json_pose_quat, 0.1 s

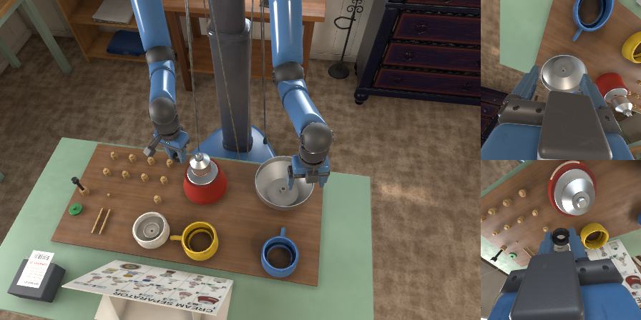R 483 -58 255, 0 0 -100, 24 97 0, 32. L 541 360 290, 0 0 -100, 24 -97 0, 83. Base. Camera 1067 293 1197, -53 -13 -84, -18 98 -4
{"right": {"position": [0.483, -0.058, 0.255], "rotation": [0.001, 0.122, 0.993, -0.002], "gripper": 0.032}, "left": {"position": [0.541, 0.360, 0.290], "rotation": [0.002, 0.993, 0.122, 0.001], "gripper": 0.083}, "base": [0.000, 0.000, 0.000]}

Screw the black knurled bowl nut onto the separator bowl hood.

{"right": {"position": [0.472, -0.040, 0.254], "rotation": [0.001, 0.044, 0.999, -0.002], "gripper": 0.000}}
